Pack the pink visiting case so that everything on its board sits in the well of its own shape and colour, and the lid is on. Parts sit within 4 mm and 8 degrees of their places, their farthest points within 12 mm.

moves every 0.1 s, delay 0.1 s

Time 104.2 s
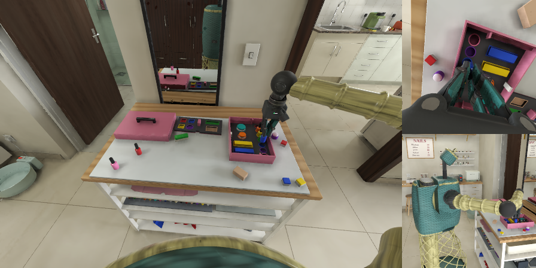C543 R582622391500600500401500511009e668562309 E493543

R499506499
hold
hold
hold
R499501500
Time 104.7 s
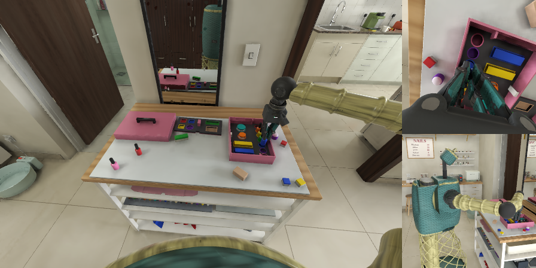C543 R582626391500600500401500511009e669563309 E493543

R499503500
R499504500
R499505500
R499505500
R499505500
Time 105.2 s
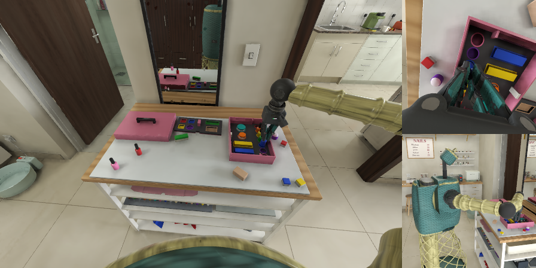C543 R582628391500600500401500511009e669564309 E493543

R499504500
R499505499
R500505499
R500505499
R499503500
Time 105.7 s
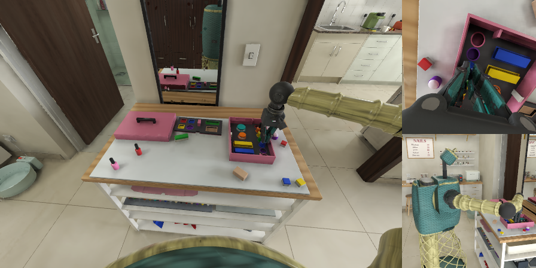C543 R582631391500600500401500511009e669564309 E493543

hold
hold
R499501500500500500511
R499500500
hold
hold
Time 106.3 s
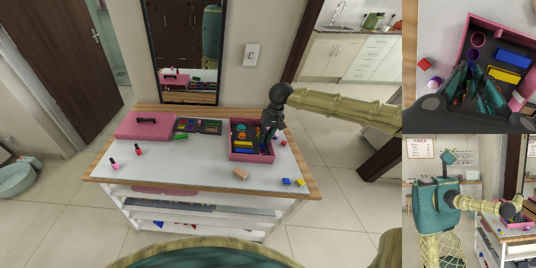C543 R582631391500600500401500511020e669565309 E493543

hold
hold
hold
R500493499
R500487500
R501481505500502500500
